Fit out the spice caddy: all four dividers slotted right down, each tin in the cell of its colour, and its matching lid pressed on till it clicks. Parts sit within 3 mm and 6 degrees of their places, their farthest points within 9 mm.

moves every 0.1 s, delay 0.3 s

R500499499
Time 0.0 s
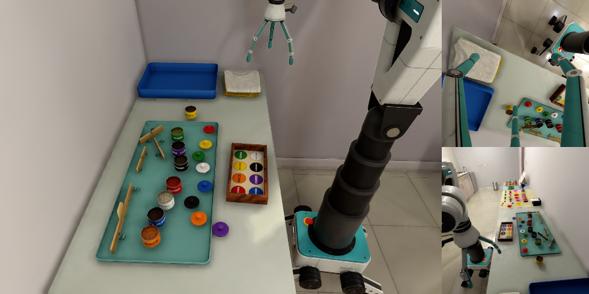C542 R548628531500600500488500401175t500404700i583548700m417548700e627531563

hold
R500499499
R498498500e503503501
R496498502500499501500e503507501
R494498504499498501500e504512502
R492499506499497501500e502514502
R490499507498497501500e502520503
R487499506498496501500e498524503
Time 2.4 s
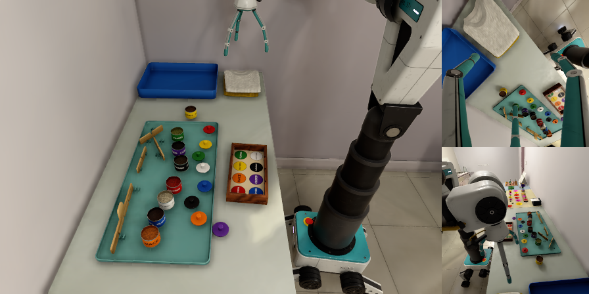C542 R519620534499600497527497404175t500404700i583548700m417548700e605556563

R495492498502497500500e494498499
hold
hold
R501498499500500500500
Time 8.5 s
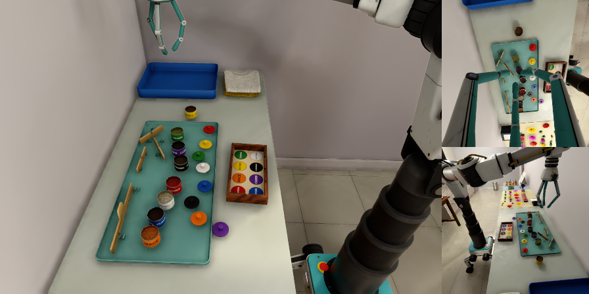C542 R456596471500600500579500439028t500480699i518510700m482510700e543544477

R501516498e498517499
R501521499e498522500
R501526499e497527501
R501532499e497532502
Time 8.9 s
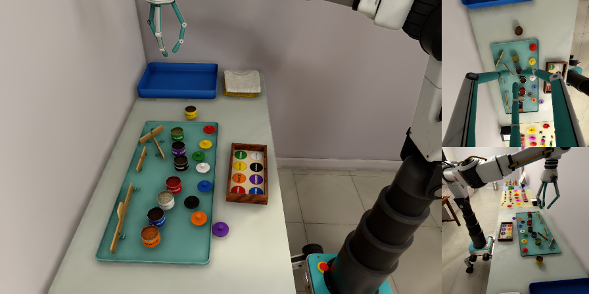C542 R456598471500600500579500439028t500480699i518510700m482510700e543546477

R501535499e497534503
R501535499e497535503
R501533499e497535503
R502529499500500500500e497533503
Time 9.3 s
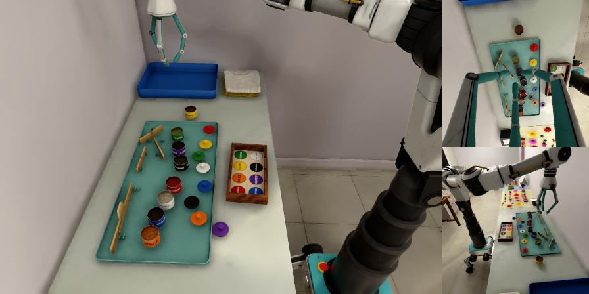C542 R456606471500600500579500439028t500480699i518510700m482510700e543554478

R502527499e497531503
R501527498e497530503
R501526498e496530503
R501526498e496530503
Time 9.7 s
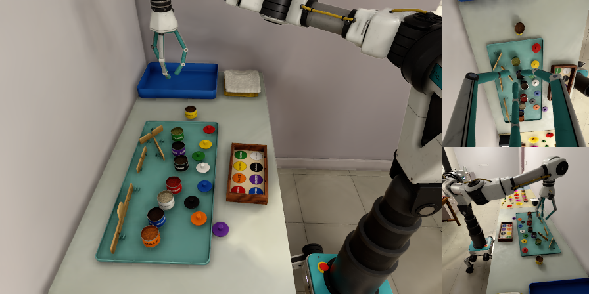C542 R456618471501600500579500439028t500480699i518510700m482510700e543565480

R501524499e496527503
R502522499e496526503
R502520499500500499500e496523503
R502523499e496527504
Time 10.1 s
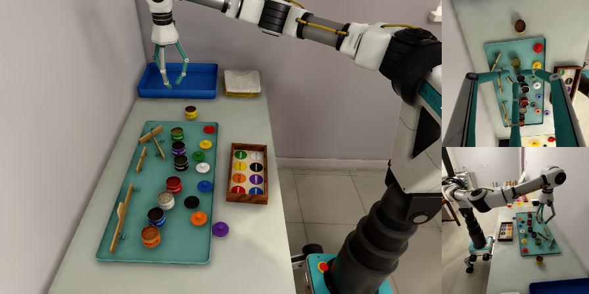C542 R456627471501600500579500439028t500480699i518510700m482510700e542574481

R501526498e496530505
R501529499e496534506
R501528499e496534506
R501526499e496532506
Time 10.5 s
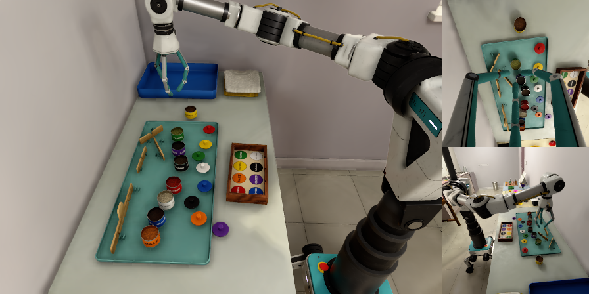C542 R456635471501600500579499439028t500480699i518510700m482510700e542582483

R501525499e496531506
R501524499e496530506
R501523499e496530507
R502524499e496532507
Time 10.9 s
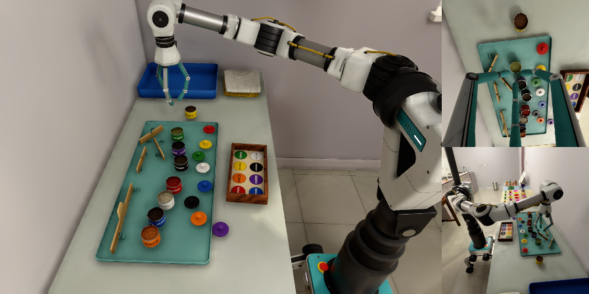C542 R456644471501600500579499439028t500480699i518510700m482510700e541592485

R502524498e496532507
R501524499e496532507
R501521499e496531508
R502518499500500501500e495531508
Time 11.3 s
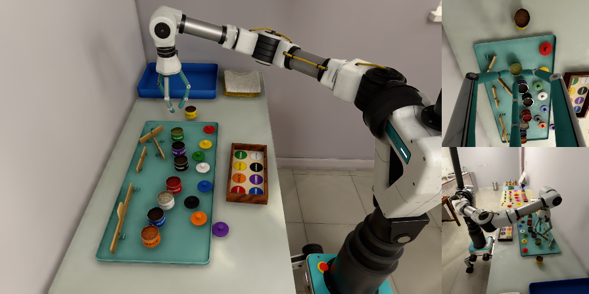C542 R456651471501600500579499439028t500480699i518510700m482510700e540602488

R502513498e495527507
R502507499e497519504
R502501499e497510501
hold
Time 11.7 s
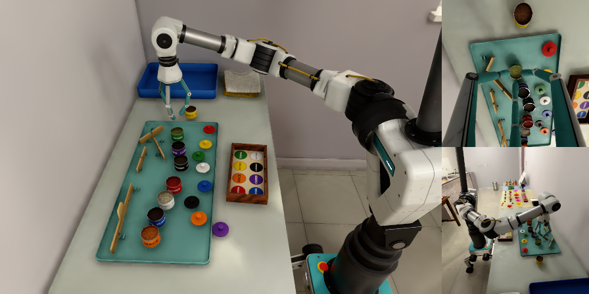C542 R456660471501600500579500439028t500480699i518510700m482510700e539612490

hold
hold
hold
hold
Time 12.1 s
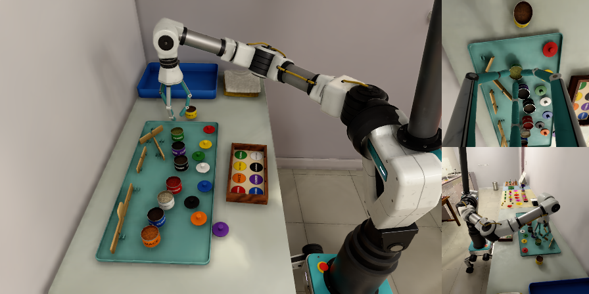C542 R456660471500600500579500439028t500480699i518510700m482510700e538616492

R496498498500494500500
R491498498500487500500e493491494
R488497498500477500500
R488498499500469500500
R490498500500464501500
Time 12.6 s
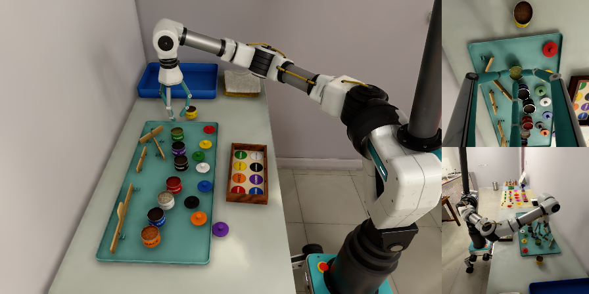C542 R456661471501600500580500440028t500480699i518510700m482510700e538616491

R490499499500461501500
R491499498500461501500
R491499498500461500500
R491499499500461500500
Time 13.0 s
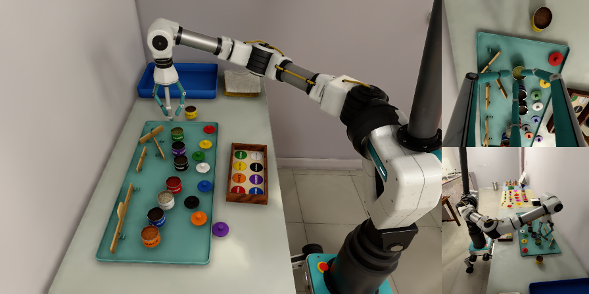C542 R452660471501600500594499466028t500480699i518510700m482510700e536613489

R491498499500461500500
R491498499500460501500
R491498499500460501500
R491499499500460501500
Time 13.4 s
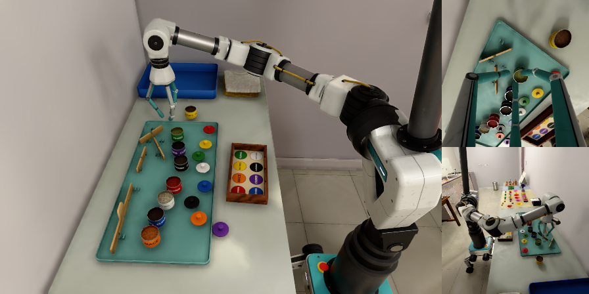C542 R449660471500600500600500503028t500480699i518510700m482510700e533612487

R491499499501461500500
R491499498501461500500
R492499499500461500500
R492499499500461500500
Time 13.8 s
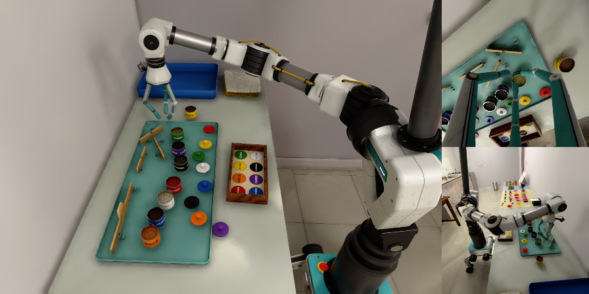C542 R445660471500600500587500550028t500480699i518510700m482510700e531611485

R491499499500460500500
R491499499500460500500
R491499498500461500500
R492500498500461501500
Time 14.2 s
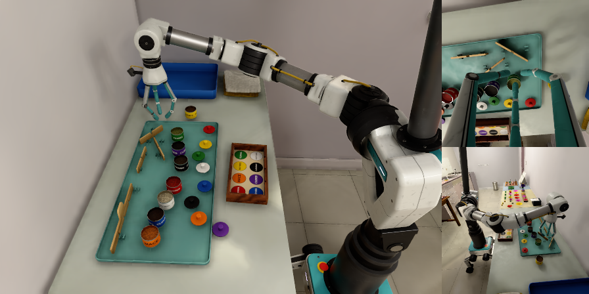C542 R442660471500600500558500582028t500480699i518510700m482510700e529610482

R492501499500461501500
R492501499500460501500
R491502499500460500500
R491502498500461500500
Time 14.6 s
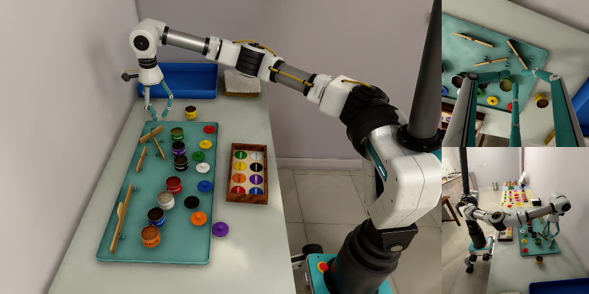C542 R439660471500600500523500597028t500480699i518510700m482510700e526609478

R492503499500461500500
R493503499500461500500
R493504499500461500500
R492507498500461500500
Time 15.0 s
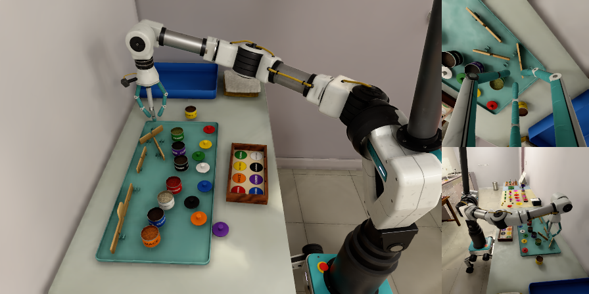C542 R436662470500600500474500597028t500480699i518510700m482510700e524608475

R492512498500464501500
R492519498500474501500
R494524499
R497521498
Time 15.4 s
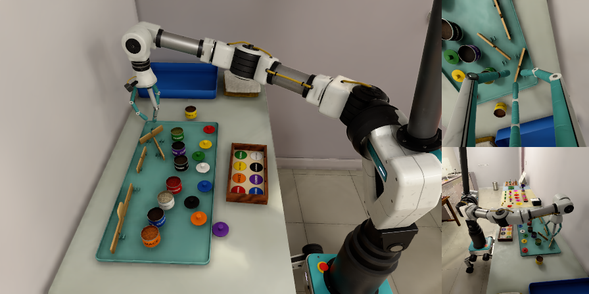C542 R433663470501600499436501577028t500480699i518510700m482510700e521607472

R499514499
R501505499
hold
hold
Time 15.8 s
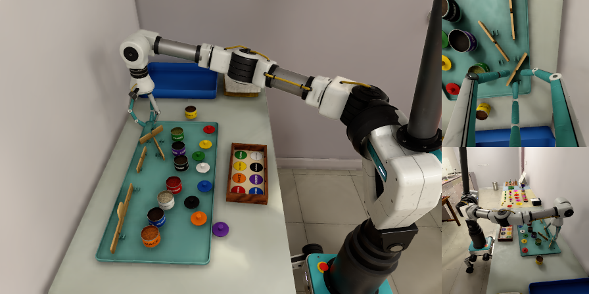C542 R430669470500600499421501561028t500480699i518510700m482510700e519610469

hold
hold
R502505499501500500500
R501513499
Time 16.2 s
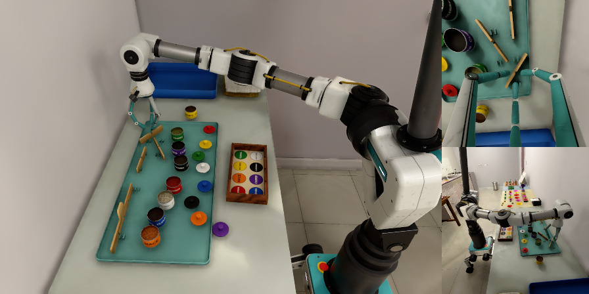C542 R430672470500600499420500561028t500480699i518510700m482510700e519611469

R501523499
R500528499500501500500
R501526499
R501520499
R502511499
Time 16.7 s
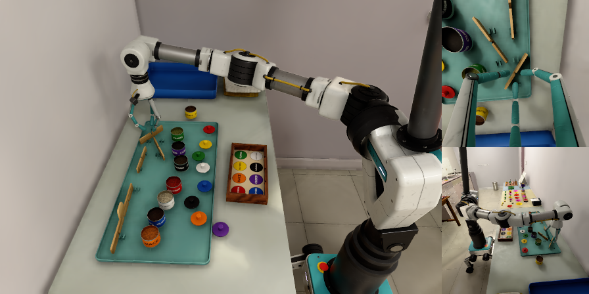C542 R430676470500600500420500561028t500480699i518510700m482510700e519613470

hold
hold
hold
hold
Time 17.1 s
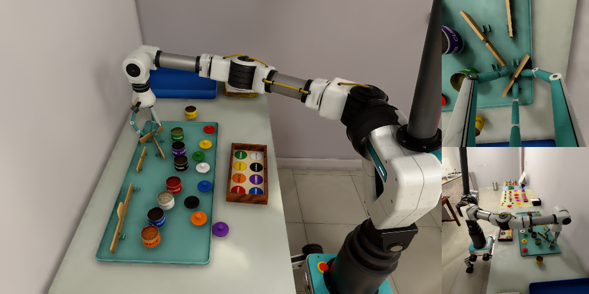C542 R429683470500600500421500561028t500480699i518510700m482510700e519616470

Rt500503500i498498500m503498500
Rt500505500i496497500m505497500
hold
Rt500505500i495498500m505497500
Rt500505500i495498500m505497500
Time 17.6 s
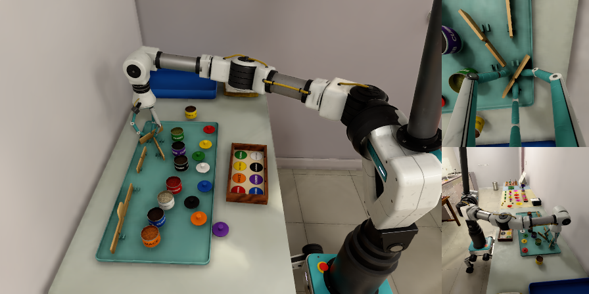C542 R429684470500600500421500561027t500480699i518510699m483510700e520617470

Rt500505500i496498500m505497500
Rt500505500i496497500m505497500
Rt500505500i496497500m505497500
Rt500499500i496497500m501499500
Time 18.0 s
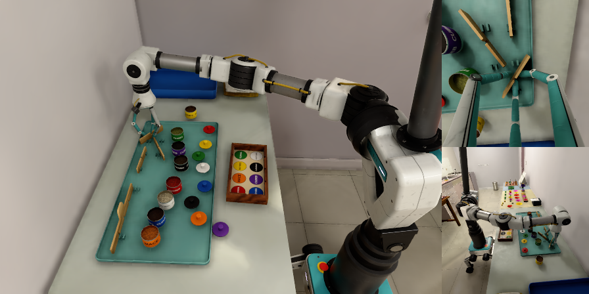C542 R429684470500600500421500561013t500487699i512507700m489506700e520617470

Rt500499499i495497499
Ri495496499
Rt500507498i493496497m508495497
Rt500520493i480488490m523486489
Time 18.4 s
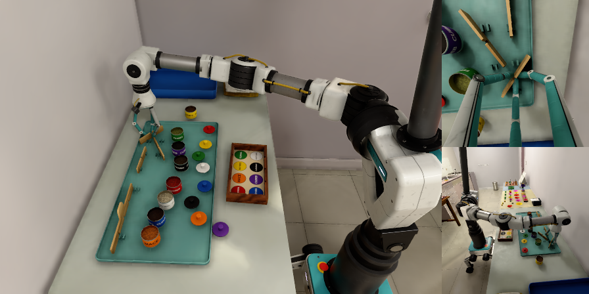C542 R429684470500600500421500561006t500490700i508505700m494505700e520617470

Rt500531486i468480480m536479478
R502497499t500533485i463478476m539477475
R502493499t500531485
R504486498
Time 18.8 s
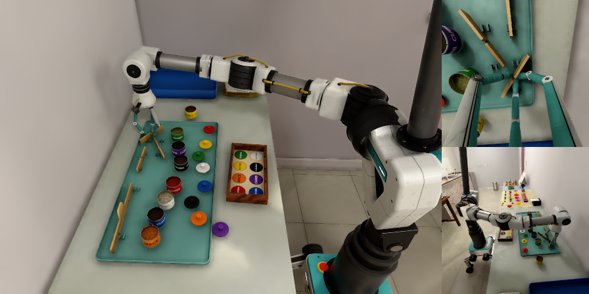C542 R429684470500600500421500561002t500489699i504503699m494504700e520617470

R510473496500502500500
R519463492500504500500t500530486
R534459487500509500500
R548463482501514500500
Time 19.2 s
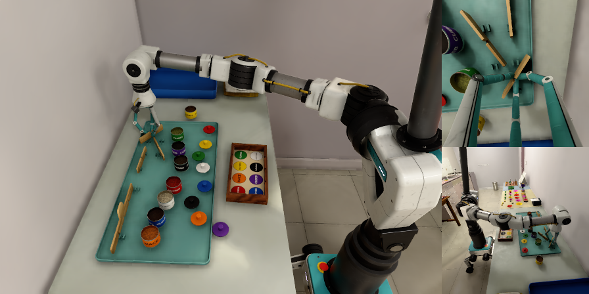C542 R429683471500600500421500561000t500492698i503504699m497504699e520616470

R559473478501519500500
R566483475500521500500
R569491474500523499500
R570496474500523499500
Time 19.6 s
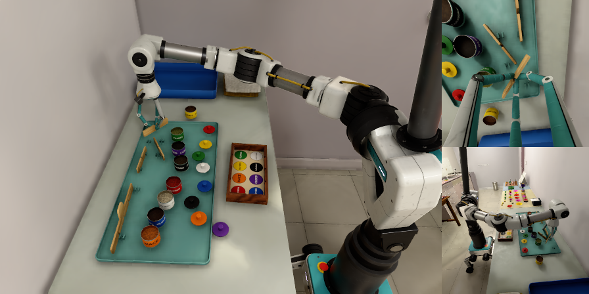C542 R438671467500600500426500567000t500492698i503504699m497504699e526613479

R569497473500523499500
R570499473500523499500
R569499473499523499500
R569499473499523499500
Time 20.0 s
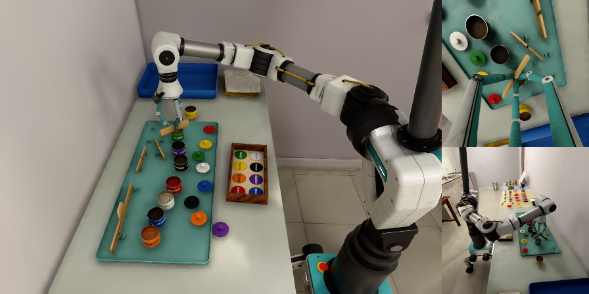C542 R458667460499600501444498583000t500492698i503504699m497504699e539615493

R569499473499523499500
R569499473500523499500
R569499473500523499500
R569499474500523499500e528498513
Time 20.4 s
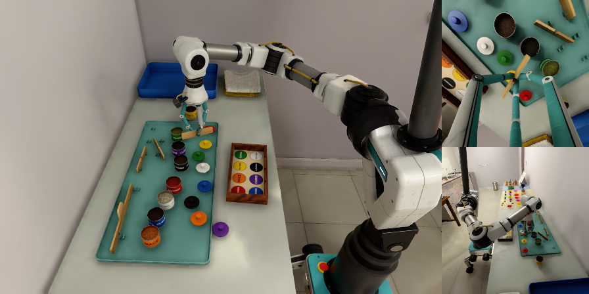C542 R480667452499600502467498594000t500492698i503504699m497504699e551617501

R568500474500521499500e527496512
R566501475500518499500
R557505478500512499500
R545510483
